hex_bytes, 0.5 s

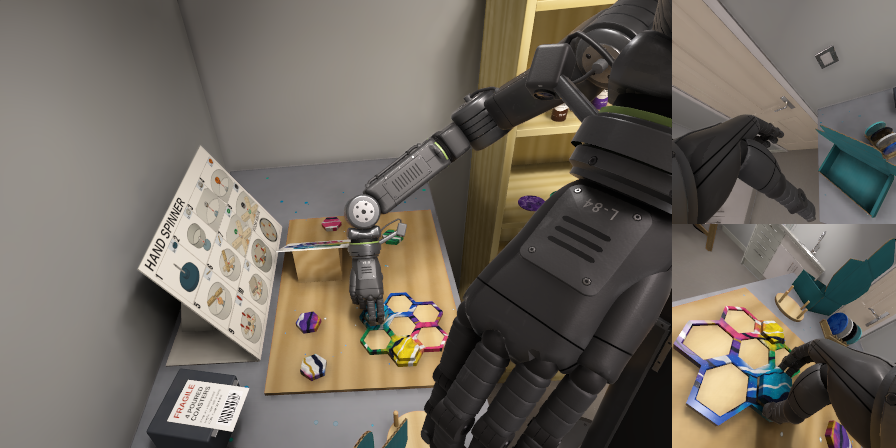R 10 712 626, 1 100 0, -1 0 -100, 42, tips 13 12 105, 20 66 105, 5 66 105, -9 36 47, -18 35 43. L 71 229 145, 0 100 0, 82 0 57, 81, tips 13 10 103, 18 -89 104, 3 -90 105, -11 -90 102, -24 -88 86. Base. Camera 749, -6 61 79, 100 10 0

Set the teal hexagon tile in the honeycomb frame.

7F67F9837800800800AC180380C7F88008008008118037FE8008008008008008007FC8037FE800800800000800800800800800800800800800800800800800800800800800800
